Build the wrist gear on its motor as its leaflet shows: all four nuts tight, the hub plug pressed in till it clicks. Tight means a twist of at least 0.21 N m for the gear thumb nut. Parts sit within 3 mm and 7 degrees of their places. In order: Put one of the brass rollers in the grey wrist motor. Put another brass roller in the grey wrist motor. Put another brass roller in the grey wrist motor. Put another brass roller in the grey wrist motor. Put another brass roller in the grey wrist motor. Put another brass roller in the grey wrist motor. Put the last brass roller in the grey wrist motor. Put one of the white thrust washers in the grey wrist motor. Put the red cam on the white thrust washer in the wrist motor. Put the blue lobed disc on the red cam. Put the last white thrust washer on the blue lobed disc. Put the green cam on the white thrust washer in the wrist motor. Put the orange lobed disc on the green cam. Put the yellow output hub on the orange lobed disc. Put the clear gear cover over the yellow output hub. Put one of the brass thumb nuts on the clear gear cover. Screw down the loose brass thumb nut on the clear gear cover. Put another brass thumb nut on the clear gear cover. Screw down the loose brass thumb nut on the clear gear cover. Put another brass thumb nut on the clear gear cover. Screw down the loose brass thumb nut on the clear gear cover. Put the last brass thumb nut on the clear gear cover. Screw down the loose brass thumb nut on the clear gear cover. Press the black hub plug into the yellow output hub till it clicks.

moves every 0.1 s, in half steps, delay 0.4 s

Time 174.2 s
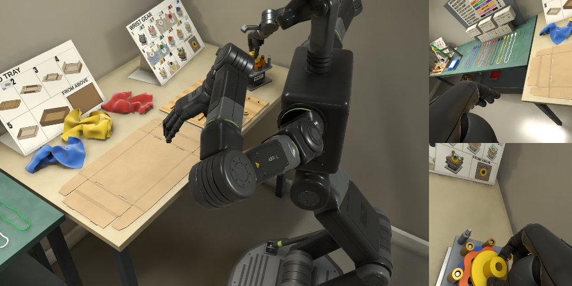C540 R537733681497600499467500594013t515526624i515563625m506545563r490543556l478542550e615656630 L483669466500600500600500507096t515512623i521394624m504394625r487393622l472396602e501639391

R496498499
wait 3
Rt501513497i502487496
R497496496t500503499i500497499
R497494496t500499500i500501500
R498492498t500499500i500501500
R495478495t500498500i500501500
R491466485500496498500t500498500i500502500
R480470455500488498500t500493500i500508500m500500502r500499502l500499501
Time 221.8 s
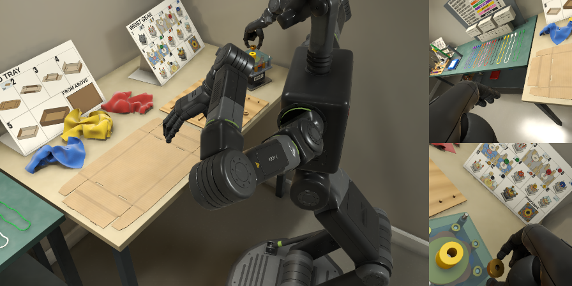C540 R538732699500600500406500535014t515526624i515568625m506543574r490540566l478539560e608663635 L483669466500600500600500507096t515512623i521394624m504394625r487393622l472396602e501640391

Rt504536483i506466482m500500497r500500497l501500497
Rt505538483i507465483m500500497r500500497l501500497
Ri506465482m500500497
Rm500500497r500500497l500500498
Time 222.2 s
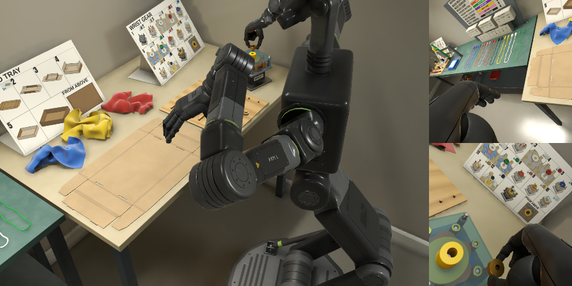C540 R538732699500600500406500535010t515528624i515564625m506543572r490540564l479539558e608663635 L483669466500600500600500507096t515512623i521394624m504394625r487393622l472396602e501640391

Rm500500497l500500498
R497494496m500500497r500501497l500500498
hold
Rm500500497r500501498l500501498
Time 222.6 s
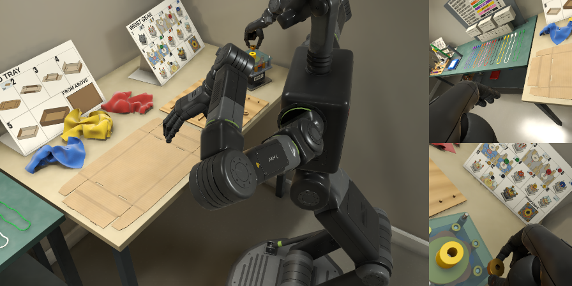C540 R538732699500600500406500535010t515529624i516564625m506543569r490540561l479539555e608663635 L483669466500600500600500507096t515512623i521394624m504394625r487393622l472396602e501640391

hold
hold
R497494496500524500500m500501499r500501499l500501499
R497496496500548500500
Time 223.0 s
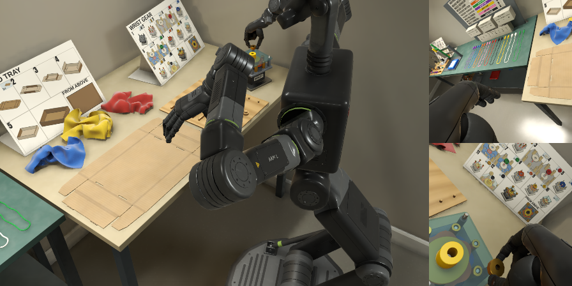C540 R538732699500600500406500535010t515529624i516564625m506544565r490541558l479539553e608663635 L483669466500600500600500507096t515512623i521394624m504394625r487393622l472396602e501640391

R497494496500560500500
R498494498502558502500r499501499l500501500
R498494500502546502500
R500494500500532500500t514537483m500501500
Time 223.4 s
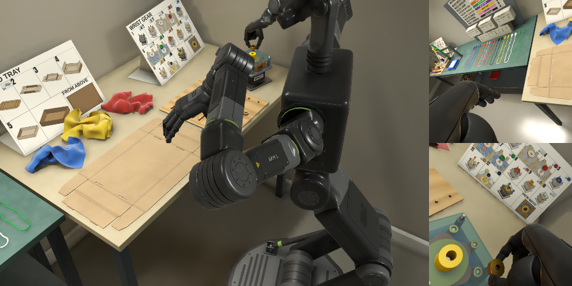C540 R538732699500600500411500545010t513529624i516564625m506544563r490541557l478541551e609662634 L483669466500600500600500507096t515512623i521394624m504394625r487393622l472396602e501640391

R498498498500494500500
hold
Rt516537482r500501500
hold
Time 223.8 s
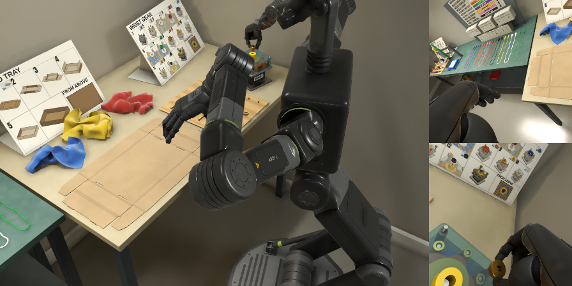C540 R538732699500600500433500574009t507530623i517563625m506545563r489542556l478542551e609656633 L483670466500600500600500507096t515512623i521394624m504394625r487393622l472396602e501640391

hold
R498496498500510498500
R498496500500520498500t515538482
R500496500500524500500
R500494498500522500500t516538482i505466483
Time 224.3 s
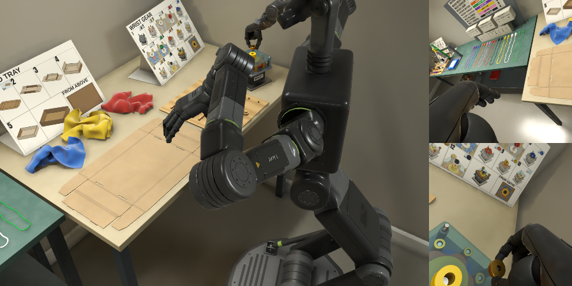C540 R538732699500600501428499569010t510530623i517563625m506545563r490543556l478542551e610656633 L483669466500600500600500507096t515512623i521394624m504394625r487393622l472396602e501640391

R498496498500514500500
Rt517538481
hold
hold
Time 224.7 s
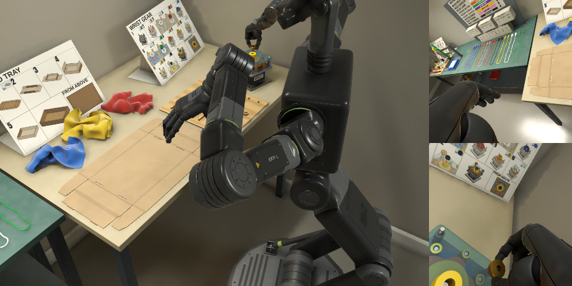C540 R538732699500600500436500577010t510529623i517563625m506545563r490543556l478542551e609655633 L483670466500600500600500507096t515512623i521394624m504394625r487393622l472396602e501640391

R498496498500498500500t514529489i503473489
R498496498500494500500t504511497i500490497
R498496498500490498500t499500500i500501500
R498496498500488498500t498499500
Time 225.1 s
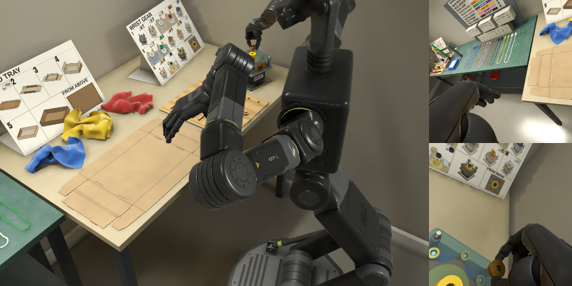C540 R538732699500600500439500579010t511529624i517564625m506545563r490543556l478542551e609655633 L483669466500600500600500507096t515512623i521394624m504394625r487393622l472396602e501640391

R498496498500488500500t500498500i501501500
R498498498500490500500i500502500
R498498498500494500500t501494500i499506500m500499502r500499501l500499501
Rt503490500i499511500m500499505r500500503l500500503
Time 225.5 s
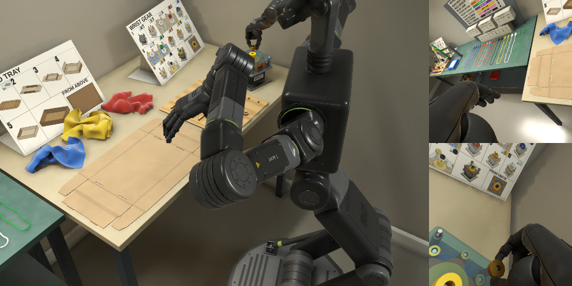C540 R538732699500600500436500577012t510528624i517565625m506545563r490543556l478542551e609655633 L483669466500600500600500507096t515512623i521394624m504394625r487393622l472396602e501640391

Rt504492500i499508500m500500506r500499504l500499504
Ri499503500m500500506r501497505l501497504
Rt502500500i499500500m500500506r500497504l501498505
Rm500499505r500498504
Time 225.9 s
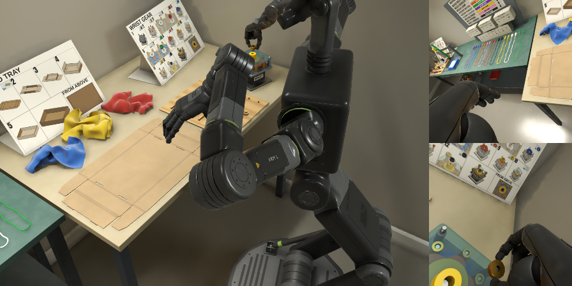C540 R538732699500600500430500572016t510525624i517568625m506545563r490543556l478542551e609656633 L483669466500600500600500507096t515512623i521394624m504394625r487393622l472396602e501640391

Rr500500502
R500500500r500500502l501500502
Rr500500502
Rr500500502
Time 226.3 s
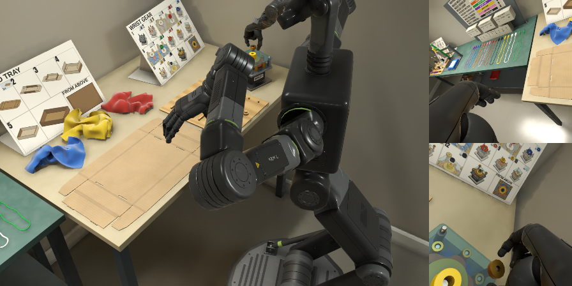C540 R538732699500600500430500572027t514518624i516575625m506544571r490540562l478539556e609656633 L483670466500600500600500507096t515512623i521394624m504394625r487393622l472396602e501640391

hold
hold
R493476485
R488456466
